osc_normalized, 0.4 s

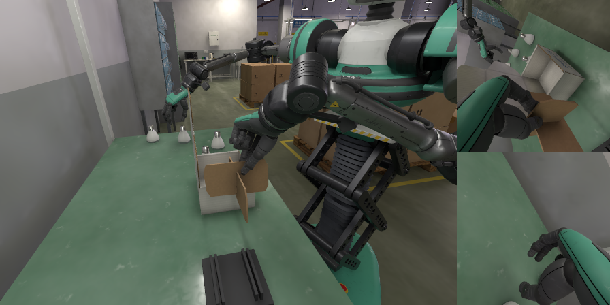R 500 -499 145, 4 -20 -98, 100 1 4, 42, tips 15 18 124, 24 75 126, 6 75 125, -10 40 66, -21 39 59. L 544 63 192, 35 -19 -92, 44 90 -1, 0, tips 14 -41 124, 22 -52 125, 9 -53 124, -10 -42 56, -22 -42 51. Base. Camera 783 386 422, -47 -77 -44, -85 53 -2

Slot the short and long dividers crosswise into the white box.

[0.200, -0.532, -0.113, -0.200, -0.061, 0.002, 0.13, 0.000, 0.000, 0.000, 0.000, 0.000, 0.000, 0.000, 0.000, 0.000, 0.000, 0.000, 0.000, 0.000, 0.000, 0.000, -0.303, -0.462, 0.071, 0.000, 0.000, 0.000, 0.99, 0.000, 0.000, 0.000, 0.000, 0.000, 0.000, 0.000, 0.000, 0.000, 0.000, 0.000, 0.000, 0.000, 0.000, 0.000, 0.000, 0.000, 0.000]
